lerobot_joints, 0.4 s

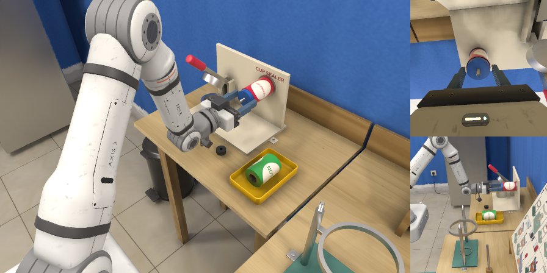R joints -27 41 123 28 -76 -8, 666 199 151, 100 0 0, 0 100 -1, 63. Torso joints 449. Base. Camera 101 -325 697, 46 59 -67, 75 -66 -6
{"j1.pos": -27.5, "j2.pos": 41.1, "j3.pos": 122.6, "j4.pos": 28.4, "j5.pos": -75.7, "j6.pos": -8.0, "grip.pos": 57, "t1.pos": 449.0, "forward.pos": 0.0, "left.pos": 0.0, "turn_left.pos": 0.0}

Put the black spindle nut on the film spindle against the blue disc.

{"j1.pos": -28.1, "j2.pos": 37.8, "j3.pos": 126.7, "j4.pos": 27.9, "j5.pos": -71.9, "j6.pos": -6.2, "grip.pos": 63, "t1.pos": 449.1, "forward.pos": 0.0, "left.pos": 0.0, "turn_left.pos": 0.0}
